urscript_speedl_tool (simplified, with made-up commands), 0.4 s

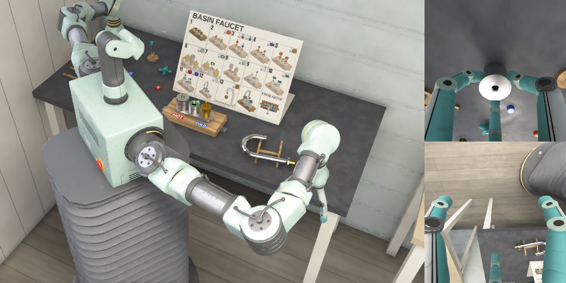R 298 1097 883, 0 100 0, -52 0 85, 142, tips 0 -82 147, 71 41 147, -71 41 147. L -379 1319 1864, 0 100 0, 71 0 70, 44, tips 0 30 146, 26 -15 146, -26 -15 146. Base. Camera 2205, 2 71 71, 100 -3 0

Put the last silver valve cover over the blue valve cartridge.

right: speedl(in_tool([0.000, 0.000, 0.000, 0.00, 0.00, 0.00]), a=5)
right: rq_move(0)
right: set_thumb([0.000, 0.000, 0.000])
right: set_index([0.000, 0.000, 0.000])
right: set_middle([0.000, 0.000, 0.000])
left: speedl(in_tool([-0.088, 0.002, -0.092, 0.01, 0.00, -0.15]), a=5)
left: rq_move(203)
left: set_thumb([0.000, 0.000, 0.000])
left: set_index([0.000, 0.000, 0.000])
left: set_middle([0.000, 0.000, 0.000])
set_base([0.000, 0.000, 0.000])
